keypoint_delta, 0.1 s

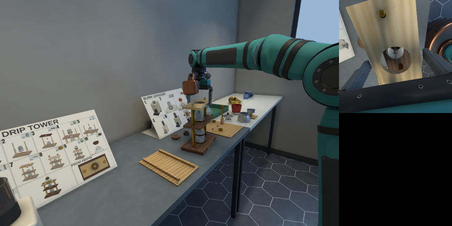R 147 194 812, 0 100 0, 84 0 -54, 110. Camera 443, -2 29 96, 100 6 0

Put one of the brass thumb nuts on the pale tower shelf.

R501455501501500500500500499
